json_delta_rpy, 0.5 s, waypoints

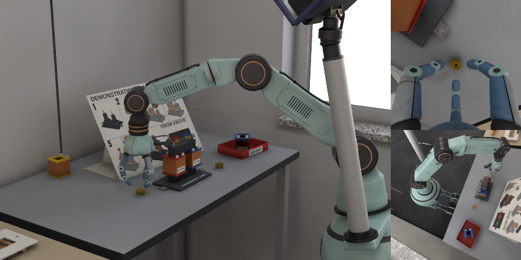R 548 250 47, 0 0 -100, -11 99 0, 49, tips 0 -32 147, 28 17 147, -28 16 147. Base. Camera -474 1721 717, 47 -84 -28, -87 -49 -1

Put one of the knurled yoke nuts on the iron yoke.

{"arm": {"position": {"x": 0.3, "y": 0.0, "z": -30.3}, "thumb": {"thumb_x": 0.0, "thumb_y": -0.6, "thumb_z": 0.1}, "index": {"index_x": -0.1, "index_y": -0.2, "index_z": 0.0}, "middle": {"middle_x": 0.6, "middle_y": 0.3, "middle_z": 0.0}}, "base": {"forward": -0.1, "left": 0.0, "turn_left": 0.0}}
